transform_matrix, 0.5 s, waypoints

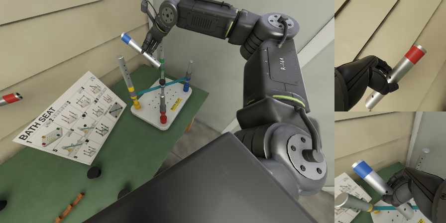R 626 -197 387, 5 65 -75, 89 -38 -26, 24, tips 13 20 104, 18 56 105, 3 56 106, -10 54 102, -23 52 92. L 647 424 331, 50 27 -82, -85 -4 -53, 24, tips 13 -20 105, 18 -57 105, 4 -57 106, -11 -56 102, -23 -53 92. Base. Camera 116 -36 651, 49 -28 -82, -49 -87 0
right matrix: 0.456 0.889 0.055 0.626 0.656 -0.377 0.654 -0.197 0.602 -0.262 -0.754 0.387; gripper: 0.024; thumb: 0.013 0.020 0.104; index: 0.018 0.056 0.105; middle: 0.003 0.056 0.106; ring: -0.010 0.054 0.102; little: -0.023 0.052 0.092
left matrix: 0.181 -0.846 0.501 0.647 -0.961 -0.043 0.275 0.424 -0.211 -0.531 -0.821 0.331; gripper: 0.024; thumb: 0.013 -0.020 0.105; index: 0.018 -0.057 0.105; middle: 0.004 -0.057 0.106; ring: -0.011 -0.056 0.102; little: -0.023 -0.053 0.092
base: 0.000 0.000 0.000

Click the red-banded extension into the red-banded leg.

right matrix: 0.456 0.888 0.054 0.626 0.657 -0.377 0.653 -0.197 0.600 -0.263 -0.756 0.387; gripper: 0.009; thumb: 0.015 0.049 0.093; index: 0.017 0.040 0.100; middle: 0.003 0.047 0.102; ring: -0.010 0.052 0.101
left matrix: 0.181 -0.846 0.501 0.647 -0.961 -0.043 0.274 0.424 -0.210 -0.531 -0.821 0.331; gripper: 0.009; thumb: 0.011 -0.050 0.093; index: 0.017 -0.042 0.100; middle: 0.004 -0.047 0.102; ring: -0.010 -0.050 0.101
base: -0.074 -0.017 -0.184
